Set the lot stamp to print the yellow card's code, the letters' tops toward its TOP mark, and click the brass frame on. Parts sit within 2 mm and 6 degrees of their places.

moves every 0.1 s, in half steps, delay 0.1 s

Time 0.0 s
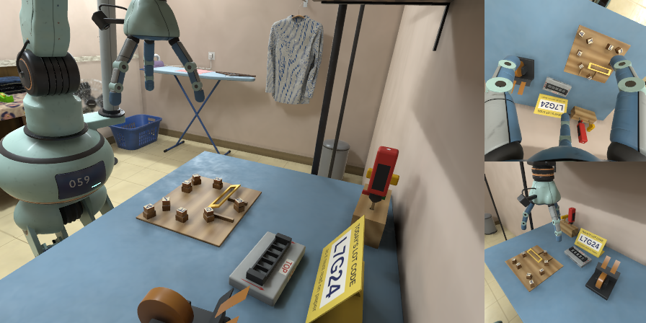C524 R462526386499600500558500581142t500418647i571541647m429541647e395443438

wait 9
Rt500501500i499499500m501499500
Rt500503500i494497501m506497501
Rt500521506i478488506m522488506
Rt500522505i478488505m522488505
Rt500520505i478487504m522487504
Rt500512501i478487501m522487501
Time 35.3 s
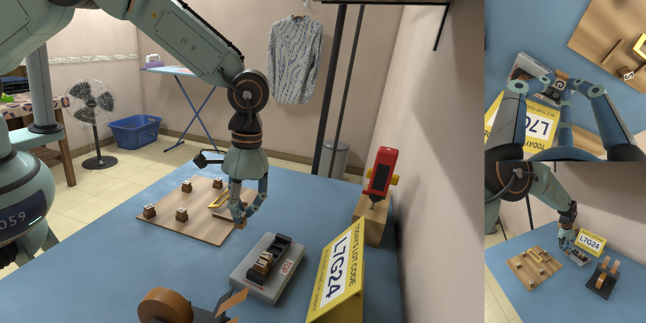C524 R506586380500600498526502597013t500474647i507505647m492506648e431481391

R524500474498420504500
R524502474498420504500
R524500474498420504500
R525500476499422505500
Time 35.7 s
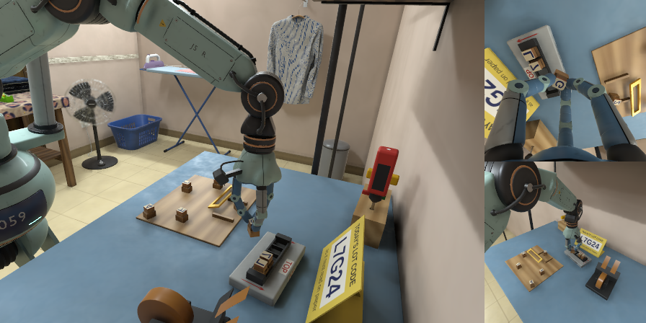C524 R511586374498600496466503594013t500474647i507505647m492506648e434488389

R525500476499422505500
R524502477499424505500
R520502479500436504500
R516504484499452503500
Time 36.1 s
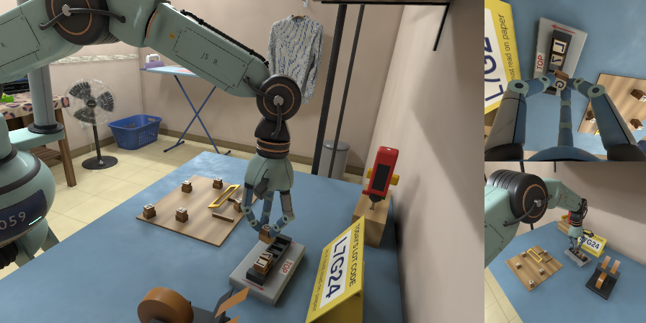C524 R516586369496600495422500563013t500474647i507505647m492506648e437496387

R508510491498470501500
R504514495500486500500
R502512499500494500500
R500508500
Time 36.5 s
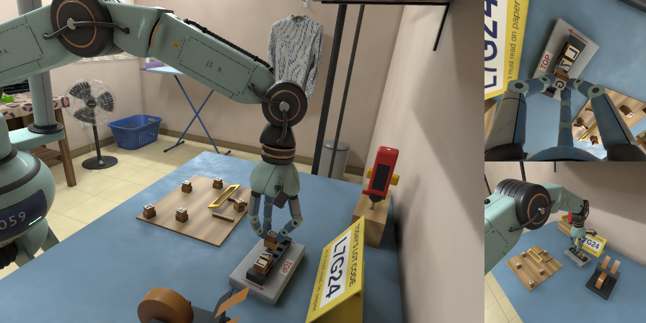C524 R518588368496600494413500550013t500474647i507505647m492506648e438499386

R500504500
hold
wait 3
R500502500
R502508499503504501500
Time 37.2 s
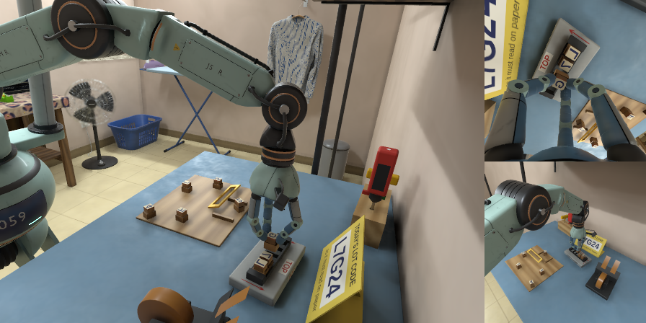C524 R518589368497600494413500550013t500474647i507505647m492506648e439499386

R502510499505506501500
R503512501504504500500
R503510501504502500500
R500512500
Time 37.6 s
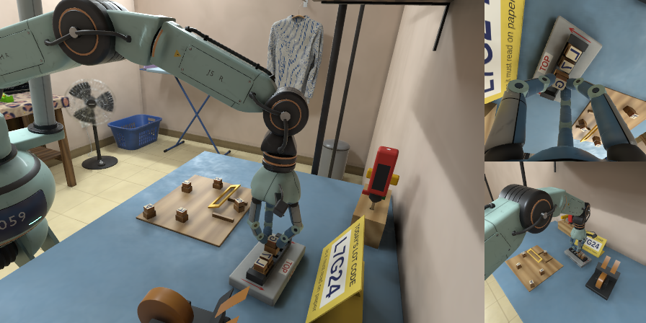C524 R518591368496600498415498553013t500474647i507505647m492506648e439502385

R500512500
R500510500
R500510500
R500510500
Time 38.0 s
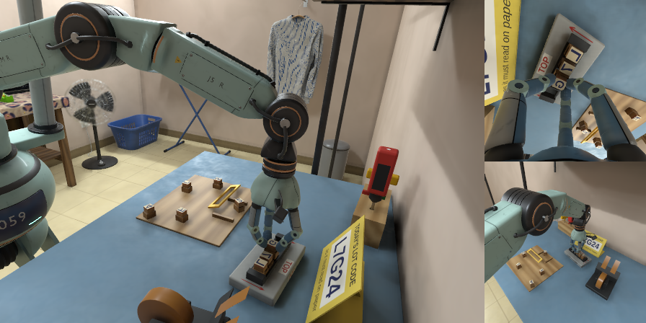C524 R518594368496600498415498553013t500474647i507505647m492506648e440504385

R502510499
R502512499
R500512500
R500498500t500501500m502494498
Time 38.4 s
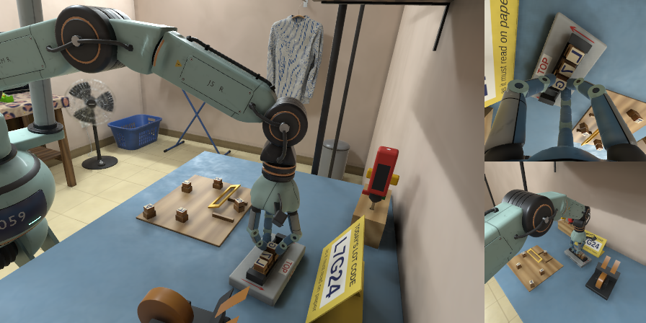C524 R518596368496600498415498553013t500475647i507506647m492506648e440505385

Rt500502499i497493497
R500494500t500503498i498495498
Rt500507496
Rt500510496i498498499
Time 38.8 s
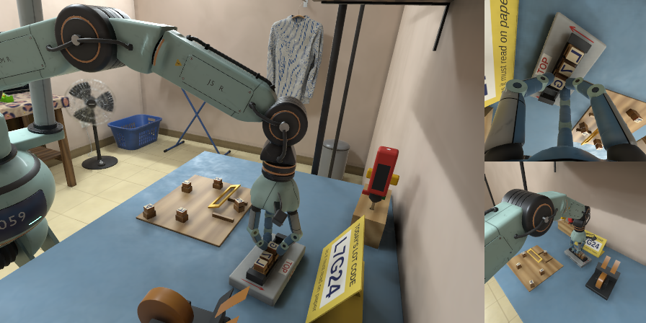C524 R518595368496600498415497553014t500472647i507504647m492504648e440504385

Rt500513495i499498499
hold
R500496500
R500494500
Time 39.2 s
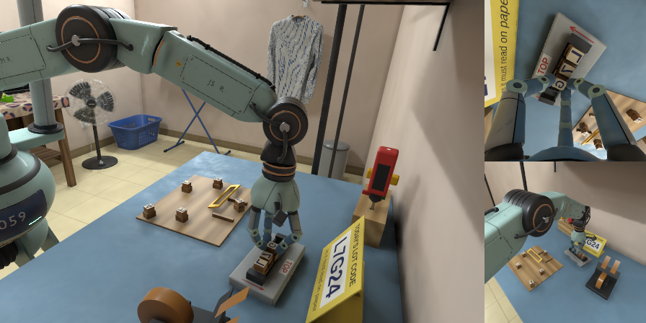C524 R518594367496600498415498553014t500475646i507506647m492506648e440504385

R500494500t500502501i499496499
R500496500i499497499
Rt500504501
R500498500t500508499
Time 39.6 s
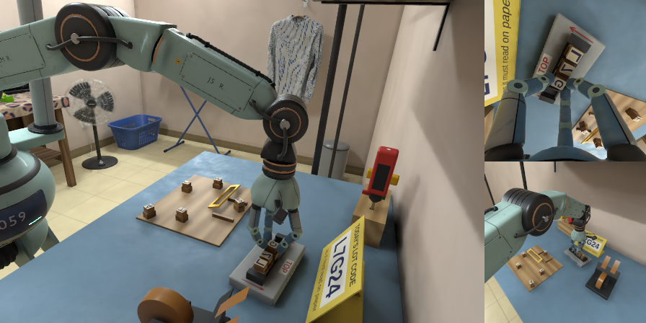C524 R518594367496600498415498553015t500472648i507505647m492505648e440504385

Rt500511497i500498499
Rt500511496m503495498
hold
hold
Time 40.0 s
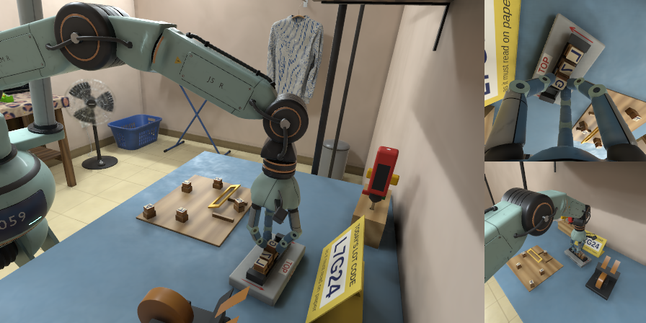C524 R518593367496600498415498553014t500474648i508506647m492506648e440504385

hold
R500502500497500495500
R498506501492496486500
R495506503493494483500
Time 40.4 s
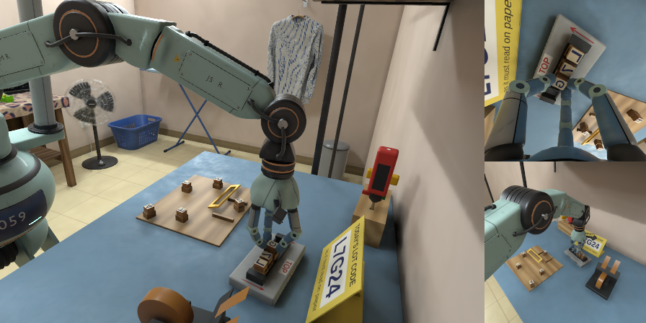C524 R518594367501600495415503552014t500475648i508506647m492506648e438499386

R497508502497496490500
R500508500498498497500
R500510500
R500508500
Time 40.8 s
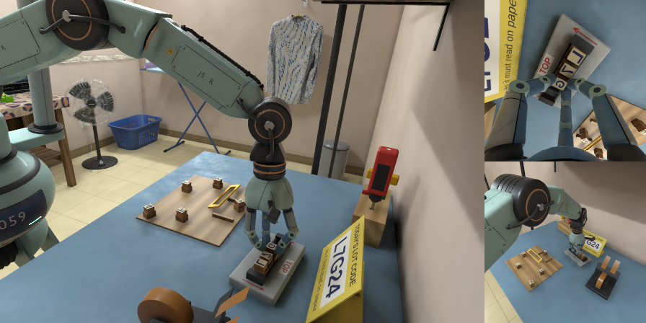C524 R518596368505600493414508550014t500475648i508507647m492506648e437496386

R500510500
R500508500
hold
Rt500501497m502495498
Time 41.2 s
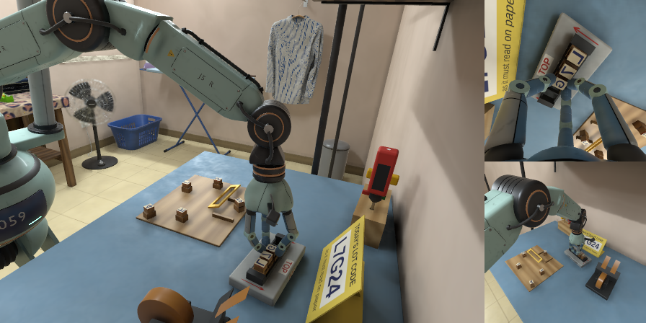C524 R518597368506600493414508550014t500475648i508507647m493506648e438497386

Rt500500497i500497499
Ri500498499
Rt500494499i503503500m496503500
R501502497t500492500i503504500m497503500
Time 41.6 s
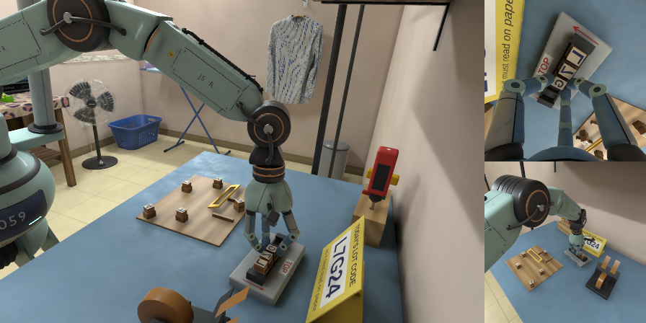C524 R518597368505600493414508550016t500471646i508506647m493505647e438497386

Rt500490501i503504500m497504500
Rt500492501m495505501
Rt500497501i501500501m494505503
Rm494504503
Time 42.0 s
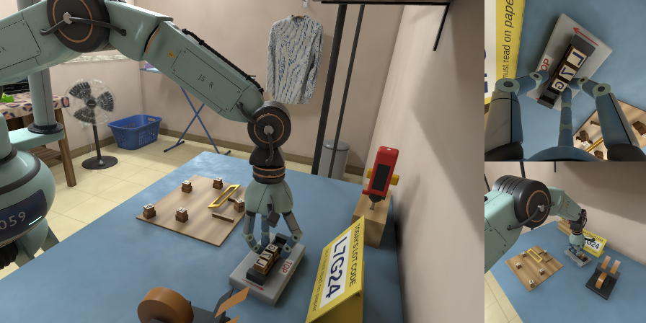C524 R518597368505600493414508550029t500461647i511509647m490509647e438497386

Rt500501500m497501502
Rt500502500i500499500m500498500
Ri501499499m501497498
Rt500502500
hold
Ri501500500
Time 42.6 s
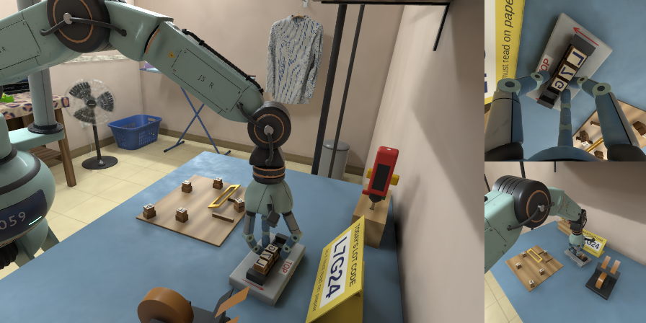C524 R518597368505600493414508550028t500464647i512508647m487508647e438497386

Ri501500500
R500498500
R500494500
R501482502
R499468505
R495458515501504502500
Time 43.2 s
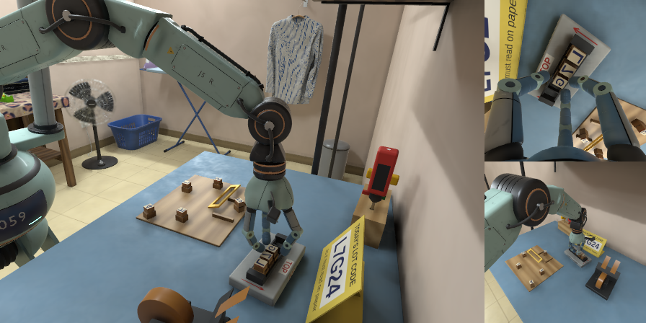C524 R518594368505600493414508550028t500464647i513508647m487508647e437495386

R488460535501510502500
R479472560503516501500
R471484586504522502500
R465496603505528504500
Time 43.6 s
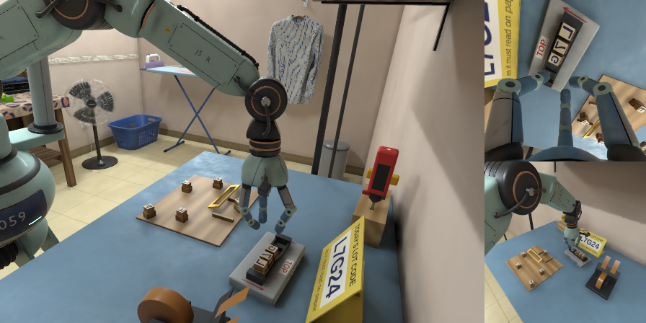C524 R514587381504600494420506560028t500464647i513508647m487508647e434486392

R464500610505528504500
R464500610503528505500
R463500609503528505500
R466504601505526504500
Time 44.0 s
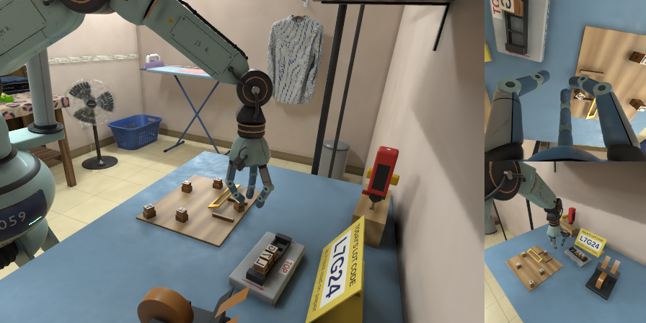C524 R506587405500600496435503576028t500464647i513508647m487508647e431480403

R472510583505522504500
R479520560503516505500
R489528534502510503500
R496526514
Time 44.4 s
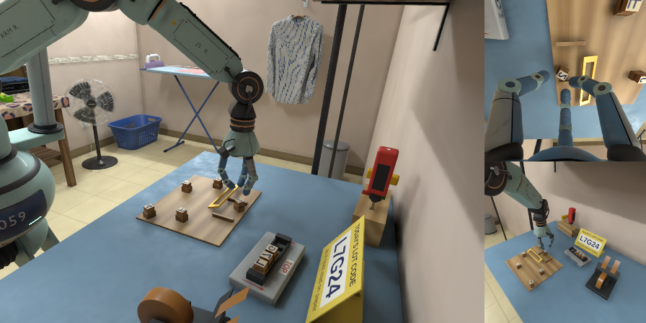C524 R502591419497600498445500583028t500464647i513508647m487508647e431481409

R498518504
R500508500
hold
R500502500
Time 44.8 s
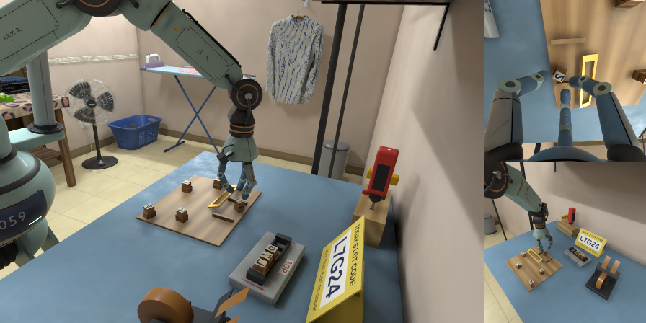C524 R502593419497600498445500584028t500464647i513508647m487508647e432482409

hold
hold
hold
R501506502500498500500
R501514502
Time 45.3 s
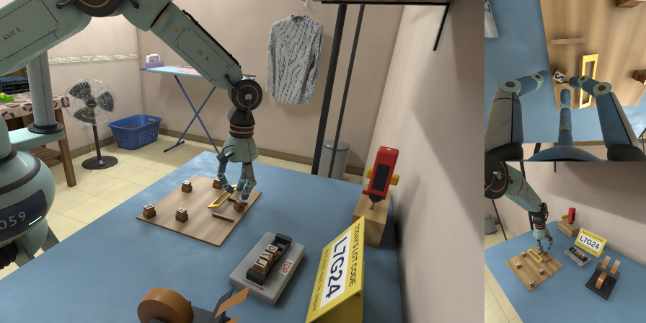C524 R501594419497600498445500583028t500464647i513508647m487508647e432483409

R503524501499498498500
R503528501
R501526502
R500518500
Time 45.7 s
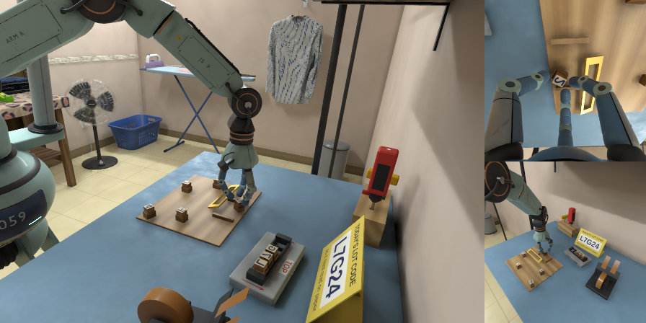C524 R502600419497600498444501583028t500464647i513508647m487508647e434486410

R500510500
hold
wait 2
Rt500508500i496497500m504497500
hold
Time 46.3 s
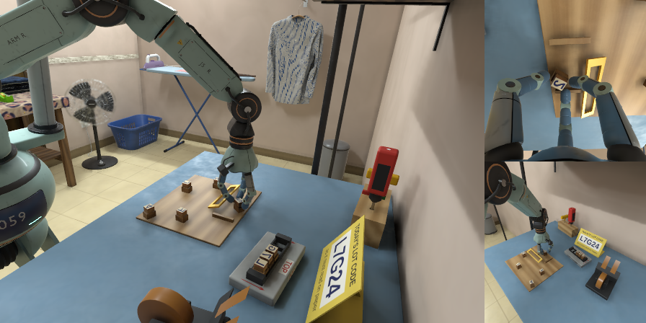C524 R502601419498600498444501583028t500464647i513508647m487508647e434486410

Rt500509500
Rt500506500i496498500m504498500
Rt500506499m503498499
Rt500508498i496497499m505496498
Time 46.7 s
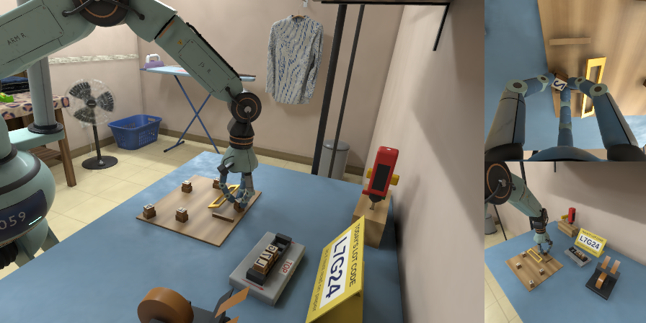C524 R502601419498600498444501583016t500473648i509506648m491506648e434486410

Rt500510497i496496499m506495497
Rt500511496i495494498m506493496
Rt500512495i495493497m506492495
Rt500512495i495492496m505491495
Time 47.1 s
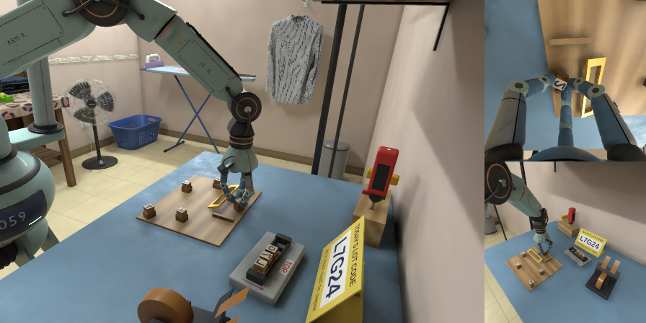C524 R502601419498600498444501583013t500474647i508506648m493506647e434486410

Rt500512495i497492496m504490495
hold
hold
R500494500
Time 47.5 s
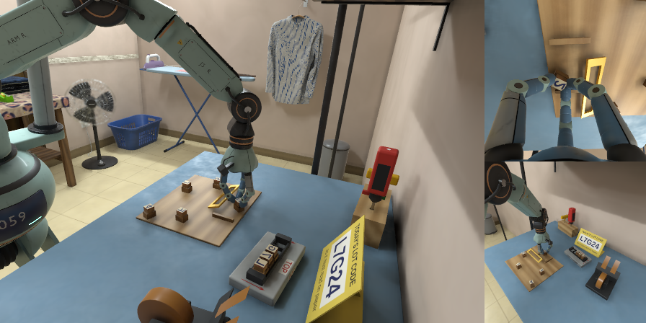C524 R502601419498600498444501583013t500474647i508505647m493505647e434486410

R500486500
R501470497
R502456492500498500500
R509446476500492500500
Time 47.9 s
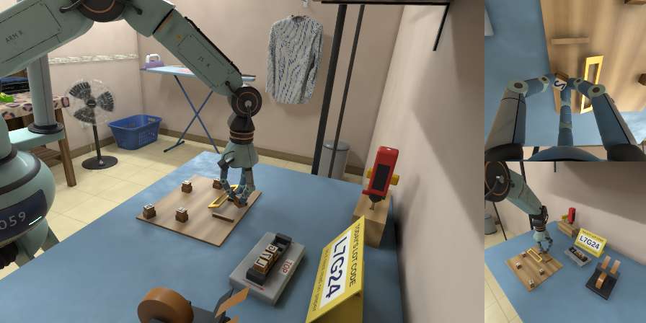C524 R502595419498600498443501582013t500474647i508505647m493505647e433483409

R519446457501488502500
R530460432501482502500
R539476411500476500500
R542492400500474500500
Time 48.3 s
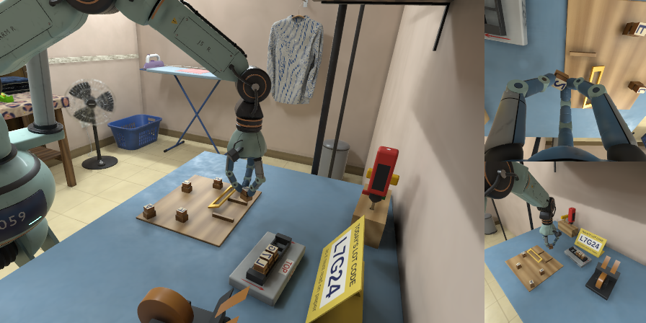C524 R508586405498600498433500574013t500474647i508505647m493505647e432482403

R546498395500472500500
R546500395498470501500
R543500402497472499500
R534502418499478498500
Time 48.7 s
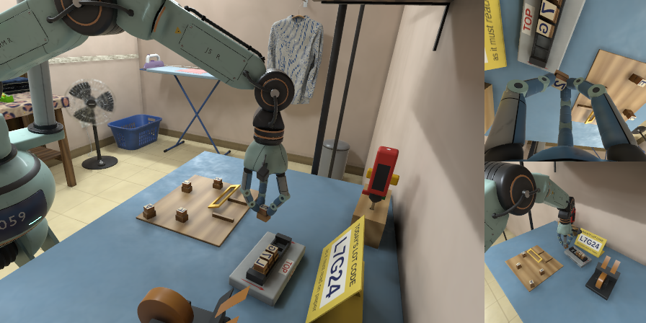C524 R517586382498600498419499558013t500474647i508505647m493505647e437493392

R526506437500482500500
R517512461500490500500
R508514482499496498500
R504510495499498498500
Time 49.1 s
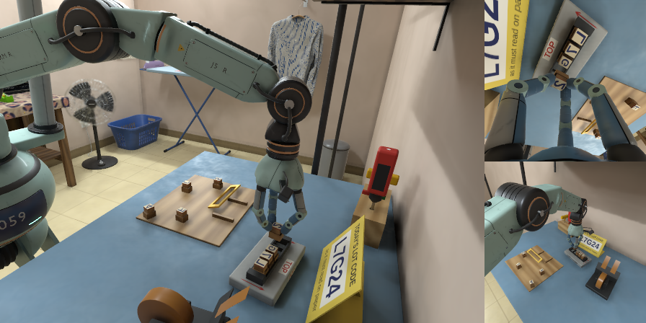C524 R521588373498600498414499551013t500474647i508505647m493505647e440501388

R500508500
hold
hold
hold
hold
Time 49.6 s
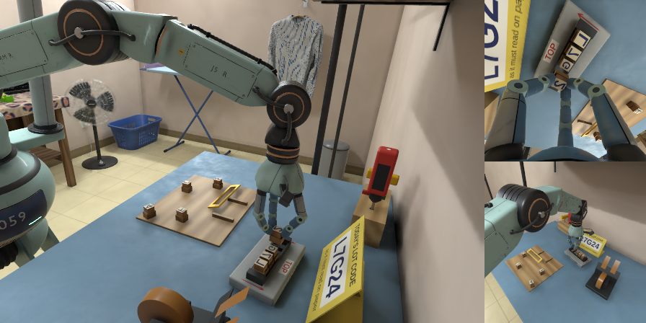C524 R521589373498600498414500550013t500474647i508505647m493505647e440502388

hold
R500502500
R501506502497502499500
R501510502
R503510501497502499500
R502510499497502499500
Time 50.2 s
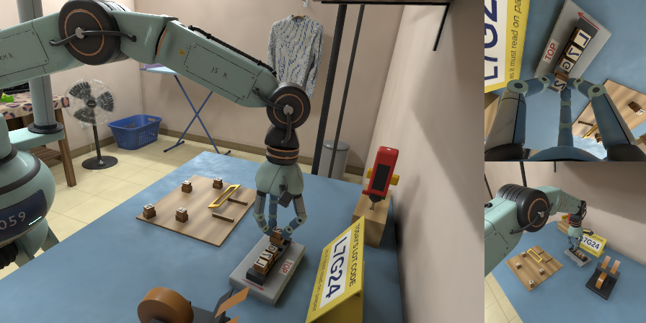C524 R521590373498600496414501551013t500474647i508505647m493505647e440502388

R500510500497500499500
R500510500
R500510500
R500510500
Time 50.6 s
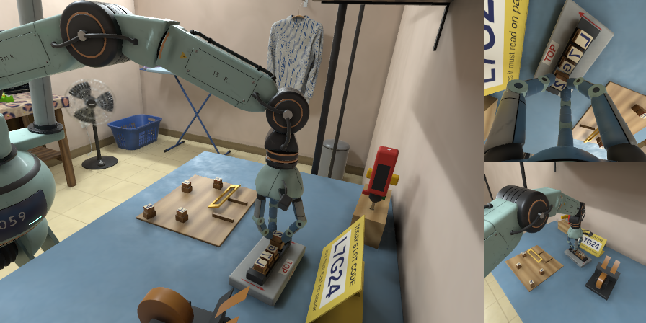C524 R521592373499600495414502552013t500474647i508505647m493505647e440503389

R500510500
R500508500
R500508500
R500510500
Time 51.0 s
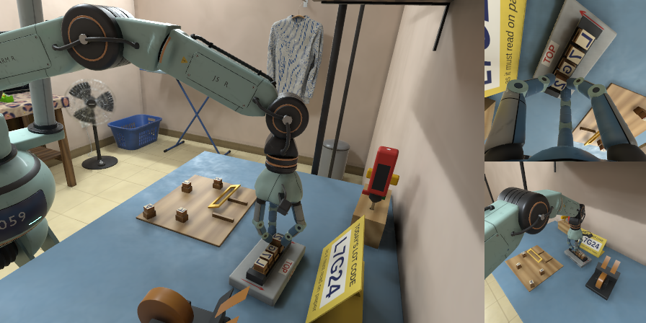C524 R521594373499600495414502552013t500474647i508505647m493505647e441504389

R500512500
R500512500
R500512500
R500508500
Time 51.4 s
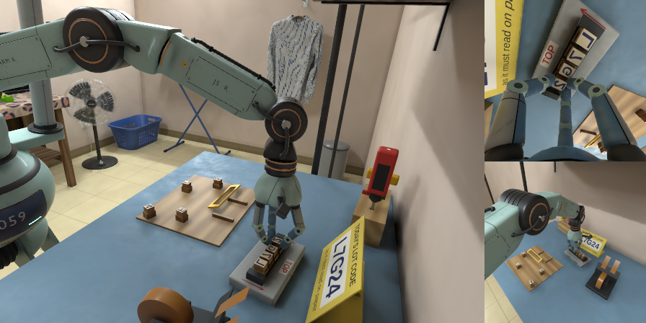C524 R521597373499600495414502552013t500474647i508505647m493505646e441505389

hold
hold
Rt500493500i504502500m496502500
Rt500494499
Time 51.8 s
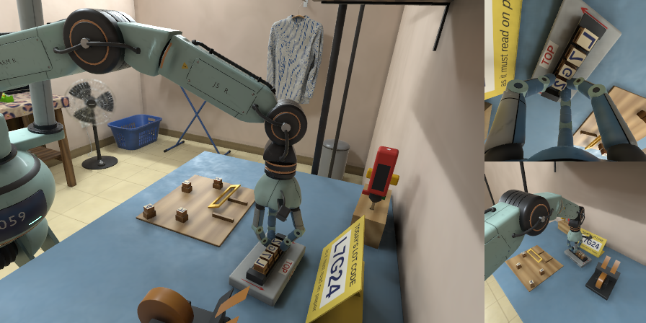C524 R521597373499600495414502552014t500473647i508505647m493505646e441505389

Rt500495498i504502500m496502500
Rt500493499i504502500m496502500
Rt500493500i503502500m496502500
Rt500495501i501501500m495502500
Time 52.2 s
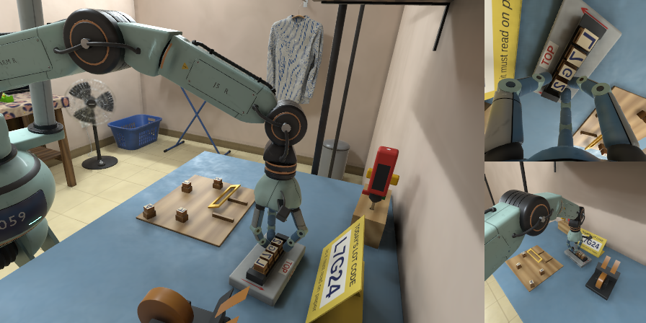C524 R521597373499600495414502552027t500465645i512508647m489508646e441505388

Rt500499501m497501501
Rm499500501
Ri500499500
Rt500501500m501499500
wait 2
R500494500
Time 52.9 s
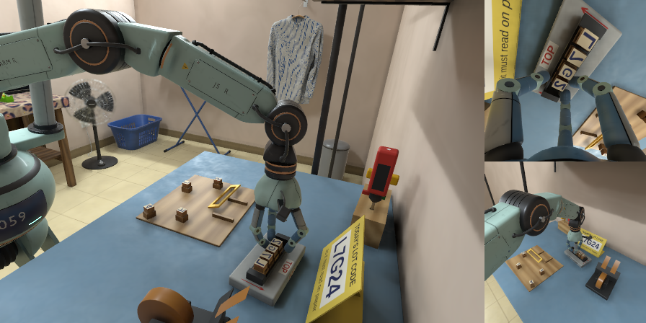C524 R521597373499600495414502552028t500464646i513508647m487508647e441505389

R500488500
R497474502500502500500
R490460503500508500500
R474458510500520500500
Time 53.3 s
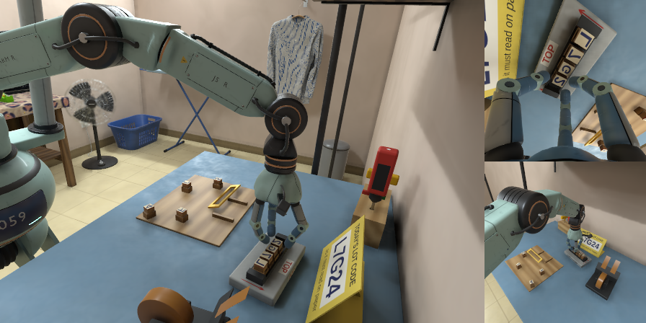C524 R520592373499600495416502554028t500464646i513507647m487508647e440501389

R452466521502532499500
R428478532502550499500
R408490541502564499500
R395498546503572498500
